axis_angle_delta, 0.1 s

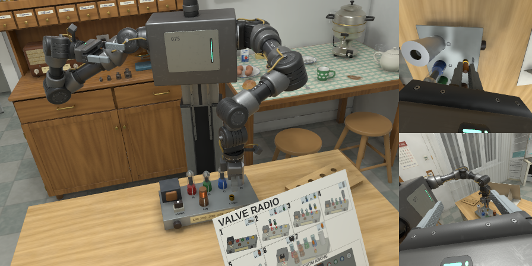R 336 -256 523, 22 97 -7, 97 -22 -2, 110. L 566 145 108, -1 0 -100, 100 6 -1, 14. Base. Camera 1503 130 912, -85 -8 -53, -5 100 -7

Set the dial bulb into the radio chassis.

right position: 0.0 0.1 0.0
left position: 0.2 -0.8 0.0; rotation: -0.10 0.00 -0.99 1.0; gripper: 1.1
base: 0.0 0.0 0.0
